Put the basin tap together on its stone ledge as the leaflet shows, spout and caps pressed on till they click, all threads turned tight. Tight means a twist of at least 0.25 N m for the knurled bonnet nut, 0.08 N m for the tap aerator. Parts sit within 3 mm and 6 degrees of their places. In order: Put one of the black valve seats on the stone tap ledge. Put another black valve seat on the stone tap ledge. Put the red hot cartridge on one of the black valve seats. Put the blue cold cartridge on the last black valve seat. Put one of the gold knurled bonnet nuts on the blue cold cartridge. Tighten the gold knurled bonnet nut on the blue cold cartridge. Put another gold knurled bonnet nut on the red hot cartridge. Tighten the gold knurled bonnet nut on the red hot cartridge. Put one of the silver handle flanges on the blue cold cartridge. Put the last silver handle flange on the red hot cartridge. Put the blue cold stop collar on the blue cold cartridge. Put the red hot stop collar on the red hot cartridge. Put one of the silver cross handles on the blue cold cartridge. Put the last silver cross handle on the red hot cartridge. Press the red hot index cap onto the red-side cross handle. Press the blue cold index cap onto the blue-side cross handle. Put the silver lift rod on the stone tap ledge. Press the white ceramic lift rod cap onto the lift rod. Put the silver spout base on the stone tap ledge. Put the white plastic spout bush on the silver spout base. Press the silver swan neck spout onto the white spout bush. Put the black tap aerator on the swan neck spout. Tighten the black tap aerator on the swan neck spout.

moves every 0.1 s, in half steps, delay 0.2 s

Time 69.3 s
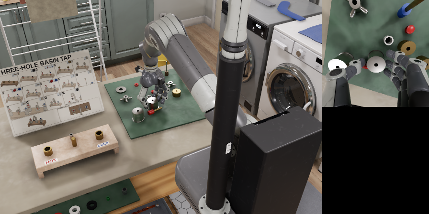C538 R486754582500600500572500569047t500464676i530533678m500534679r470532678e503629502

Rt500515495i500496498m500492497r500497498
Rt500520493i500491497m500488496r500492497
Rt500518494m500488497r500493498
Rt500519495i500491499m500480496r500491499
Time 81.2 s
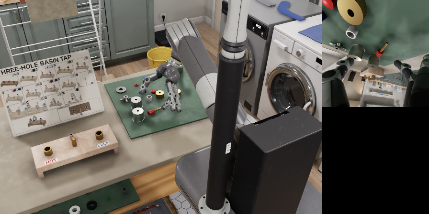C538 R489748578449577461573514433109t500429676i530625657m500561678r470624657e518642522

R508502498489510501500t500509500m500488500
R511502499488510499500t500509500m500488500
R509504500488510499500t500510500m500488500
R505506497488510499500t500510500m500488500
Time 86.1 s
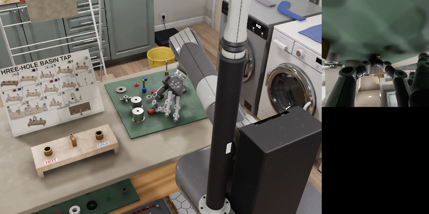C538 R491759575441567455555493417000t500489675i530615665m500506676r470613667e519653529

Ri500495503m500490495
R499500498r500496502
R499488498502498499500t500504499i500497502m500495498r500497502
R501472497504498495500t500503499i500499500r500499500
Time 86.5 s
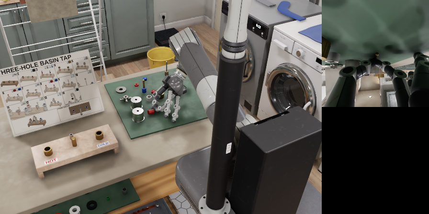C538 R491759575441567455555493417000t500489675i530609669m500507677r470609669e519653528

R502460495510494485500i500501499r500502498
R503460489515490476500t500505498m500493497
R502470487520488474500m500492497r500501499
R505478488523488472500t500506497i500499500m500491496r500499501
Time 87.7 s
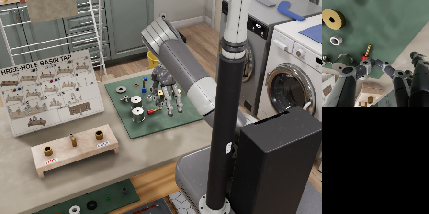C538 R495747569491599486570496428000t500488675i530603672m500508677r470603672e496629493

R506494486527488474500i500505497r500504497
R506496486527488474500r500503498
R506498486528488476500r500502499
R506500486530488475500
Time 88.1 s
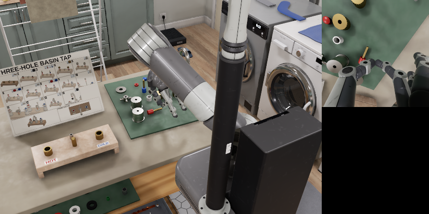C538 R496745566509599507575497434000t500488675i530609668m500508677r470609669e487627476

R505502484531488477500i500501500
R505504484531488477500
R508506485531490477500
R506508486532490479500m500497499
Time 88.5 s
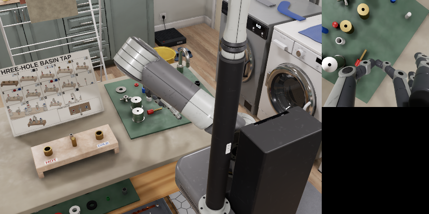C538 R498745564522594527580499440000t500488675i530611668m500508677r470610668e481629463

R507512487531488481500
R508514489527490483500
R505518493517494489500
R502520495
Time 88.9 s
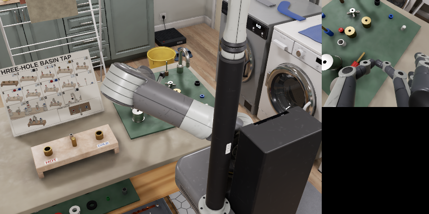C538 R500747561532580552585500448000t500488675i530611668m500508677r470610668e471641441

R504524498502500499500
R504524498
R502520499
R500516500
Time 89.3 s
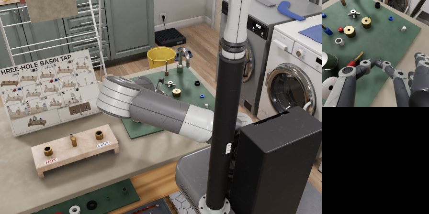C538 R500751561533577554586500449000t500488675i530611668m500508677r470610668e469645440

R500508500
hold
hold
Rt500501500i500501499m500499500r500502499
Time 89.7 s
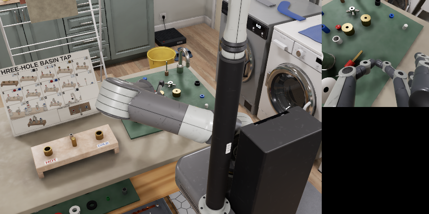C538 R500754561533577554586500448000t500488675i530611668m500508677r470610668e468647441

Rt500495500i500507495m500505500r500507495
Rt500489501i500512490m500512501r500512491
Rt500488501i500513490m500513501r500512490
hold
hold
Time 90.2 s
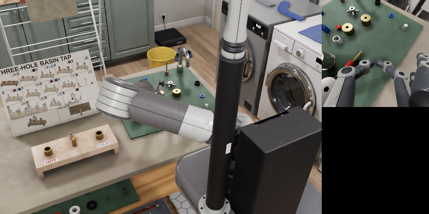C538 R500754561533577554586500449010t500482676i530619662m500515678r470619662e468647441

hold
hold
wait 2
R498498505492504511500t500501500m500499500
R496496514485510526500
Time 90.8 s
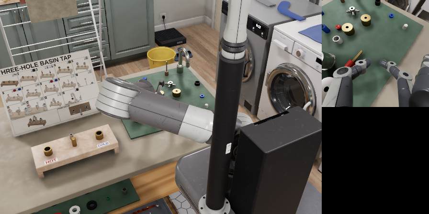C538 R500754561533577554586500449023t500475676i530625657m500522678r470625657e468647441

R495492525472518542500e562410608
R492488532460524553500e563430623
R488486533457526555500e561454624
R487486532458524549500e564470620
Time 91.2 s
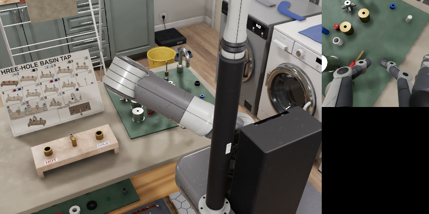C538 R499753564519590538578510439022t500476676i530625657m500521678r470625657e478632461

R490488528460522544500e566484617
R492492527459522542500e566498617
R493494529456522541500e564516620
R493498529453522539500e565532619
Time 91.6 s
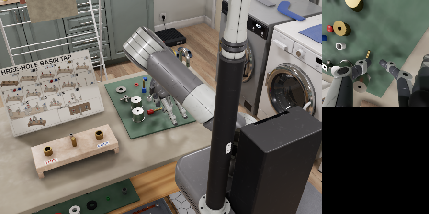C538 R496751569490599508561513422022t500476676i530625657m500521678r470625657e491628486

R493502526455522535500e567540609
R495506521463518529500e561538590
R496508514474510519500e545532564
R498506505487504509500
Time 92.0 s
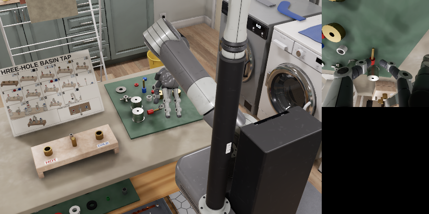C538 R493751575464591480545498411022t500476676i530625657m500521678r470625657e504636509

hold
hold
hold
hold
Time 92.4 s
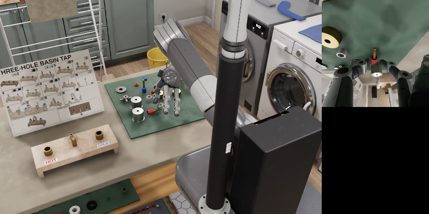C538 R493752576458587473542493410022t500476676i530625657m500521678r470625657e506638513

hold
hold
R497510499
R495522498
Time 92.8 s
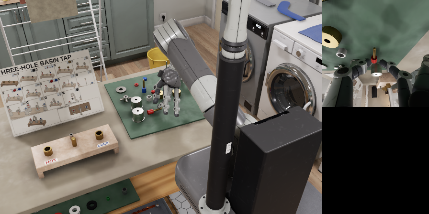C538 R493752576457587473542493410022t500476676i530625657m500521678r470625657e507638513

R495530498
R496530497
R499526498
R500520500
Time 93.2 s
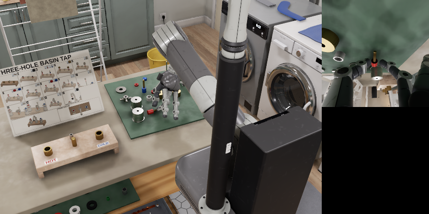C538 R492757575458587473542493410022t500476676i530625657m500521678r470625657e505641514

R500510500
hold
Rt500499500
hold
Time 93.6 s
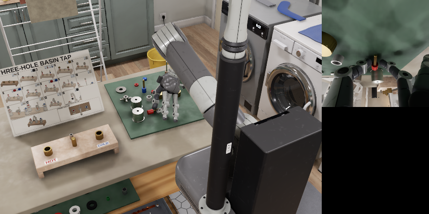C538 R491759576457586474542494410020t500478676i530625657m500521678r470625657e505642515

hold
R503504496504500503500
R503500496509500504500
Rt500498501
R501500497503500501500t500499501
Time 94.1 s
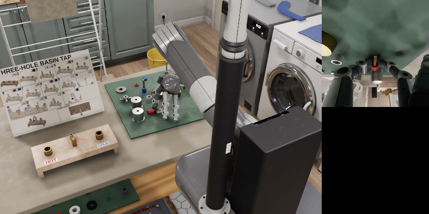C538 R492759575455586477542498409021t500477675i530625657m500521678r470625657e506641514

R500500500
hold
Rt500501500
hold
Rt500505500m500495500
